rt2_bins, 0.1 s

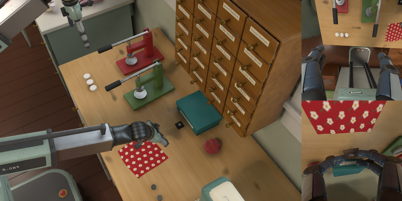R 719 -183 74, 46 26 -85, -26 95 15, 25, tips 0 -23 130, 12 21 131, -12 17 130. L 587 207 395, 0 0 -100, 0 -100 0, 126, tips 0 75 145, 12 -74 147, -12 -74 147. Camera 424 -775 1204, 25 54 -80, 88 -47 -5

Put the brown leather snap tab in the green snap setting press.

0 127 147 128 127 128 132 212 128 128 128 128 128 128 128 128 128 128 128 128 128 128 128 0 128 128 128 128 128 128 128 128 128
